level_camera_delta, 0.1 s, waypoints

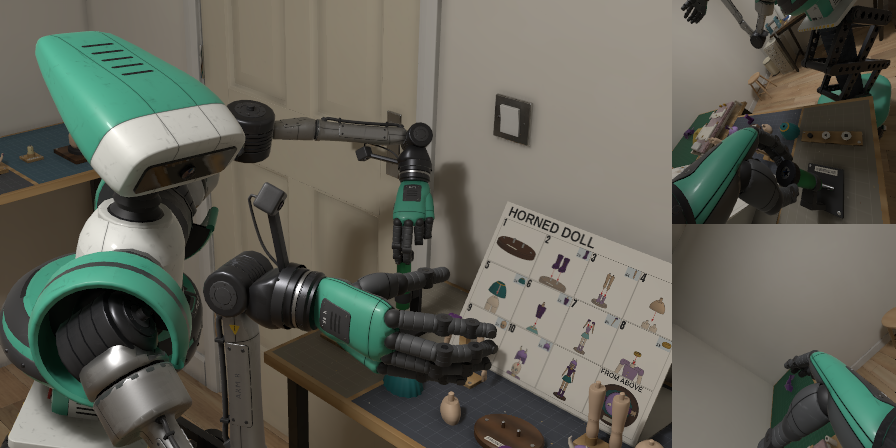R 119 461 839, 97 3 26, 26 5 -97, 96, tips 15 -12 123, 21 106 124, 4 106 125, -13 107 122, -28 104 102. L 132 835 1726, 2 100 0, 13 0 99, 30, tips 15 -23 124, 25 -67 126, 6 -68 125, -10 -42 56, -22 -41 51. Base. Camera 1003, 0 41 91, 100 0 0

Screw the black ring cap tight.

R500500501500500500500 L500501501500560501486t501483496i498510498m500509497r501501500l501500500 B500500500
